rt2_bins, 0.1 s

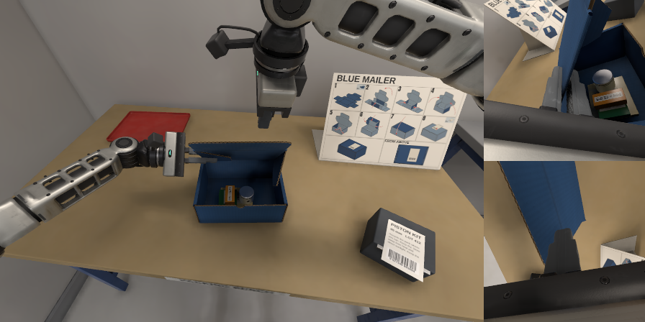R 439 -43 309, 27 5 -96, 96 -2 27, 0. L 496 79 155, 14 -97 -21, -79 2 -61, 8. Base. Head 0 46. Camera 120 0 527, 70 0 -72, 0 -100 0

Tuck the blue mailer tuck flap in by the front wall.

0 127 144 123 126 129 127 255 128 128 128 128 128 128 255 128 128 128 128 128
